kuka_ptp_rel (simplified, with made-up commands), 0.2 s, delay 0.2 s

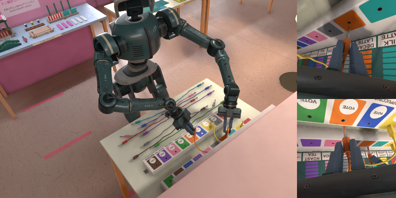R joints 69 30 -95 94 40 -49 52, 548 -41 106, 54 31 -78, -50 87 0, 13. L joints 69 25 -86 57 91 -40 -25, 658 100 105, 41 -47 -78, 77 64 2, 13. Torso joints 434. Base. Camera 1122 -621 1119, -63 37 -68, 58 81 -9

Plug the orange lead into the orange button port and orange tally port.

R: PTP_REL {A1 -0.73, A2 -0.17, A3 -0.07, A4 -0.36, A5 -0.83, A6 0.36, A7 0.29}
R: GRIP(0.0)
L: PTP_REL {A1 -0.54, A2 -0.38, A3 0.04, A4 -0.48, A5 -0.16, A6 0.43, A7 -0.23}
L: GRIP(0.0)
